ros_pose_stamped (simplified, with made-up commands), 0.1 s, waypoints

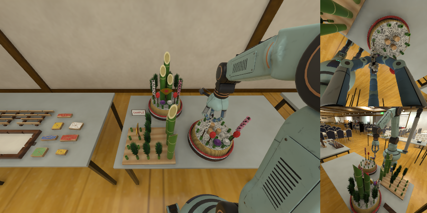R 378 -119 331, -4 -3 -100, 1 -100 3, 16, tips 0 -15 146, 13 8 146, -15 8 146. Base. Camera 49 197 817, 67 -11 -73, -16 -99 0
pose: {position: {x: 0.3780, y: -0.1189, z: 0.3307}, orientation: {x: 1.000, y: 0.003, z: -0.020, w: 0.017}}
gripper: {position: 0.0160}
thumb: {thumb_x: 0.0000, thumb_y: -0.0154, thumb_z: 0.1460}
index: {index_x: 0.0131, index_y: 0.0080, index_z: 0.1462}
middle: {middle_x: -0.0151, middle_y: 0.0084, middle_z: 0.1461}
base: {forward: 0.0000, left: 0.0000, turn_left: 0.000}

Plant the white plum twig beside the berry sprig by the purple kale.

pose: {position: {x: 0.3782, y: -0.1190, z: 0.3199}, orientation: {x: 1.000, y: -0.001, z: -0.019, w: 0.020}}
gripper: {position: 0.0015}
thumb: {thumb_x: 0.0000, thumb_y: -0.0062, thumb_z: 0.1417}
index: {index_x: -0.0007, index_y: 0.0015, index_z: 0.1392}
middle: {middle_x: -0.0019, middle_y: 0.0015, middle_z: 0.1391}
base: {forward: -0.0003, left: 0.0004, turn_left: 0.000}
